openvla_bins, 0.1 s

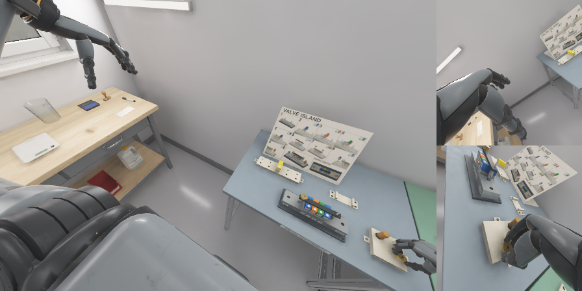R 693 417 545, 1 68 74, -22 -72 66, 18, tips 17 27 123, 25 63 125, 6 61 124, -13 40 65. L -295 -195 408, 0 68 73, -51 63 -58, 96, tips 17 13 122, 29 -106 123, 6 -107 125, -18 -107 121. Base. Camera 720, 0 -68 -73

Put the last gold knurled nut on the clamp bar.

128 128 128 128 128 128 9 128 128 128 128 127 128 128 127 128 128 128 127 128 128 128 128 128 128 255 128 128 128 128 128 128 128 128 128 128 128 128 128 128 128
